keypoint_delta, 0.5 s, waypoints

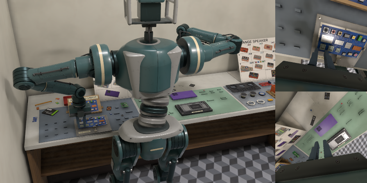R 264 712 1671, -1 100 1, 97 1 -24, 15. L -295 922 1306, 0 100 0, 96 0 27, 20. Base. Camera 953, 0 48 88, 100 -1 0

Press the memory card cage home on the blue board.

R500500500500501501500501500 L504492503497500491503500507 B500500500
